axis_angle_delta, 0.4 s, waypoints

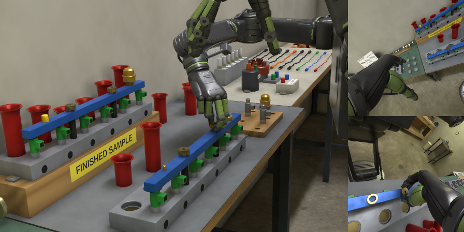R 381 -29 129, -1 -1 -100, -61 79 0, 17, tips 14 30 124, 24 62 125, 7 63 125, -10 42 56, -22 42 51. L 281 383 395, 0 0 -100, -100 0 0, 96, tips 15 12 123, 21 -106 124, 4 -106 125, -13 -107 122, -28 -104 102. Base. Camera 197 1100 519, 24 -92 -30, -97 -24 -4

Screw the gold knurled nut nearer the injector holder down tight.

right position: 0.0 -0.1 0.1; rotation: 0.01 -0.01 -1.00 43.6; gripper: 0.2; thumb: 0.3 2.2 -0.8; index: -0.2 -1.1 -0.4; middle: -0.1 -1.1 -0.5; ring: -0.1 0.2 -0.1; little: 0.1 -0.1 0.0
left position: 0.0 0.0 0.0
base: 0.0 0.0 0.0
